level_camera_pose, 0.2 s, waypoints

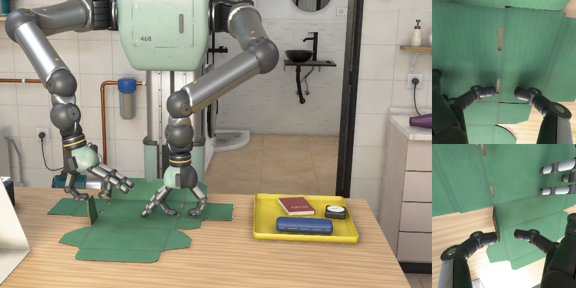R -318 531 1449, 28 96 -4, 95 -28 -15, 26, tips 0 -20 125, 23 103 129, 0 24 131, -23 103 129. L -87 593 1497, 3 100 -1, 100 -3 -8, 28, tips 0 26 129, 23 -101 129, 0 -20 129, -23 -102 129. Base. Camera 595, 0 25 97, 100 -1 0
R420633612528596496595472485026t500500500i500500500m500500500r500500500 L478648624503600499600497492028t500500500i500500500m500500500r500500500 B500500500

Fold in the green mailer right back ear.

R426633611542590494589457485023t500504499 L479652625510600500599490492038i500501500m500489506r500498496
